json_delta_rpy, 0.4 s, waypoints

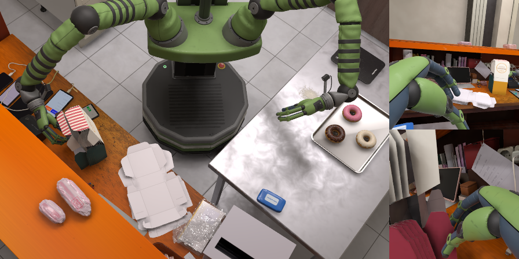R 587 -594 86, 28 68 -67, 96 -15 25, 23, tips 15 22 147, 23 60 144, 6 60 144. L 594 248 244, -14 -75 -64, -70 54 -48, 50, tips 15 -9 146, 23 -74 144, 6 -74 144. Camera 1473 -250 1765, -47 9 -88, 6 100 7

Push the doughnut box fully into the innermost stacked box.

{"right": {"position": {"x": 13.3, "y": -32.7, "z": 7.0}, "rotation": {"roll": 0.3, "pitch": 0.1, "yaw": 0.5}, "thumb": {"thumb_x": 0.1, "thumb_y": 0.1, "thumb_z": 0.1}, "index": {"index_x": 0.0, "index_y": 0.1, "index_z": 0.0}, "middle": {"middle_x": 0.0, "middle_y": -0.2, "middle_z": -0.1}}, "left": {"position": {"x": 0.1, "y": -0.3, "z": 0.1}, "thumb": {"thumb_x": 0.0, "thumb_y": 0.8, "thumb_z": -0.2}, "index": {"index_x": 0.0, "index_y": -0.1, "index_z": 0.0}, "middle": {"middle_x": 0.0, "middle_y": -0.1, "middle_z": 0.0}}}
